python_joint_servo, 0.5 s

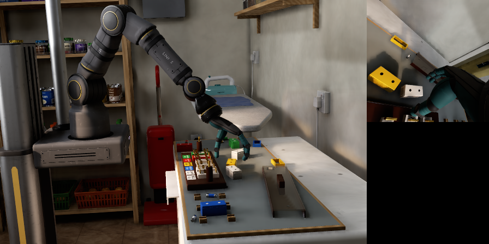R joints 38 30 9 108 -33 7 24, 491 -245 74, -4 -6 -100, 90 -43 -1, 71, tips 13 -3 105, 20 81 105, 6 81 105. Torso joints 590. Base. Camera 304 -1425 399, 5 98 -18, 100 -6 -4
arm.servo_j([0.663, 0.523, 0.149, 1.887, -0.577, 0.115, 0.419])
arm.gripper.move(0.071)
arm.move_thumb(0.013, -0.003, 0.105)
arm.move_index(0.020, 0.081, 0.105)
arm.move_middle(0.006, 0.081, 0.105)
torso.move(0.590)
base.move(0.000, 0.000, 0.000)

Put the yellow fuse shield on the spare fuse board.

arm.servo_j([-0.078, 0.834, -0.407, 1.415, -0.405, 0.553, 1.362])
arm.move_thumb(0.013, -0.002, 0.105)
